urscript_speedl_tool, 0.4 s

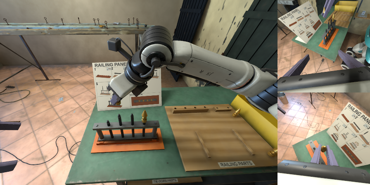R -84 276 304, -46 82 34, 59 0 81, 21. L -353 297 144, 56 71 43, 61 0 -79, 128. Base. Camera 528, 0 63 78, 100 0 0

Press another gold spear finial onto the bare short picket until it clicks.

speedl(in_tool([-0.027, -0.115, 0.104, 0.11, -0.01, -0.16]), a=5) # right
rq_move(255) # right
speedl(in_tool([0.000, 0.000, 0.000, 0.00, 0.00, 0.00]), a=5) # left
rq_move(0) # left
set_base([0.000, 0.000, 0.000])
